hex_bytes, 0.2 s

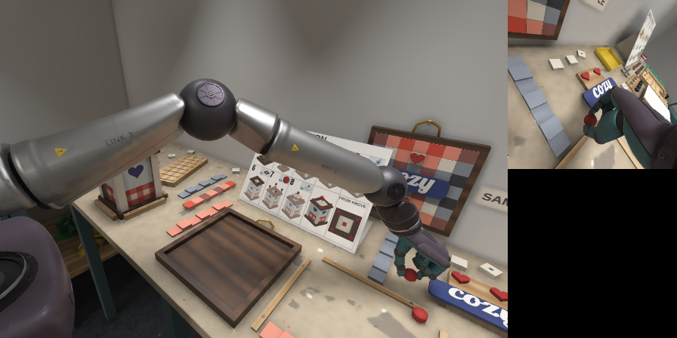R 367 411 386, 0 100 0, 98 0 -22, 11, tips 15 28 124, 15 63 125, 7 45 63, -10 43 56, -22 42 51. Base. Camera 466, 2 41 91, 100 -4 0

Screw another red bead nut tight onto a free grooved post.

8087C778E7F98187ABFFF8087D080680083480D8007F28278027EF81D8077F6812800800800
